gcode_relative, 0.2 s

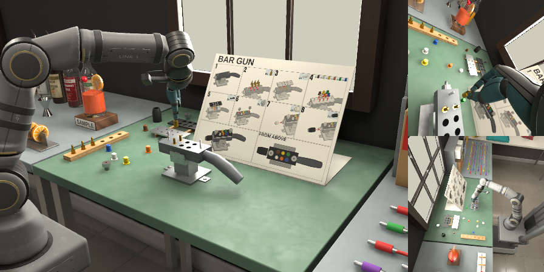R 482 -113 935, 0 0 -100, 70 71 1, 0, tips 13 34 105, 13 50 105, 5 37 59. Base. Camera -268 -822 1284, 72 59 -37, 62 -78 -5

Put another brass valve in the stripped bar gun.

G91 G1 X-2.4 Y-20.8 Z-13.1
